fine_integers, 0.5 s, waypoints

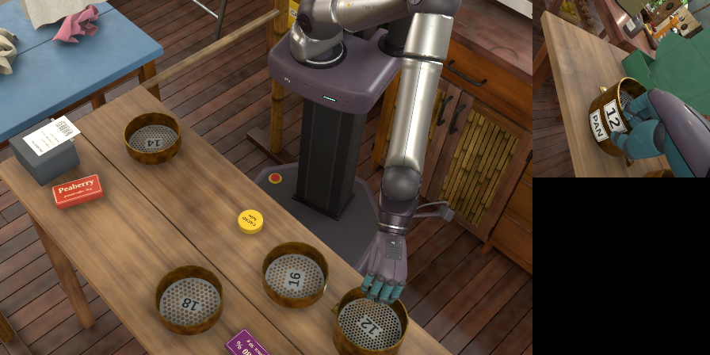R 513 412 58, 24 -5 -97, 86 48 19, 0, tips 18 42 123, 23 56 125, 4 50 125, -13 50 122, -27 52 109. Camera 1179 531 1212, -54 -32 -78, -53 85 1
51261,41188,5807,14909,24946,1155,0,1783,4195,12322,2306,5639,12527,422,4972,12465,-1254,4975,12213,-2699,5171,10908

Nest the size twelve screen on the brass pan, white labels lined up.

51217,41121,7645,14893,24917,1190,2124,1606,2613,12359,2338,7115,12525,363,6532,12503,-1255,6605,12213,-2719,6914,10929
